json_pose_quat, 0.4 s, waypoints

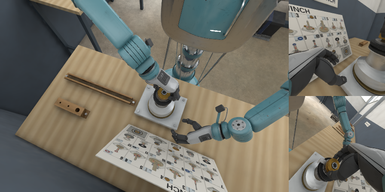R 422 -49 207, 0 -1 -100, 10 100 -1, 43, tips 16 16 124, 21 74 125, 4 74 125. L 499 58 83, -26 -66 -71, -92 39 -3, 54, tips 15 -12 124, 21 -81 125, 5 -81 126. Base. Camera 643 -20 725, -32 -17 -93, -39 92 -4
{"right": {"position": [0.422, -0.049, 0.207], "rotation": [0.002, -0.048, -0.999, 0.005], "gripper": 0.043, "thumb": [0.016, 0.016, 0.124], "index": [0.021, 0.074, 0.125], "middle": [0.004, 0.074, 0.125]}, "left": {"position": [0.499, 0.058, 0.083], "rotation": [0.312, 0.504, -0.774, 0.223], "gripper": 0.054, "thumb": [0.015, -0.012, 0.124], "index": [0.021, -0.081, 0.125], "middle": [0.005, -0.081, 0.126]}, "base": [0.000, 0.000, 0.000]}

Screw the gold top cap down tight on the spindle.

{"right": {"position": [0.425, -0.049, 0.205], "rotation": [0.002, -0.228, -0.974, 0.002], "gripper": 0.028, "thumb": [0.017, 0.040, 0.119], "index": [0.020, 0.059, 0.122], "middle": [0.004, 0.068, 0.123]}, "left": {"position": [0.500, 0.058, 0.082], "gripper": 0.055, "thumb": [0.016, -0.012, 0.124], "index": [0.021, -0.082, 0.125]}}
